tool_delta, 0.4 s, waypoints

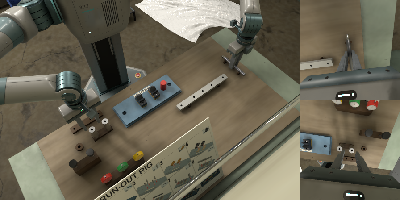R -256 836 383, 0 100 0, -81 0 -59, 45. L 370 939 730, 0 100 0, 81 0 58, 16. Base. Camera 977, -3 87 50, 100 4 0

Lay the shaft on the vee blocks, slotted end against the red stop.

R500500500500500500500 L500500491500500500492 B500500500
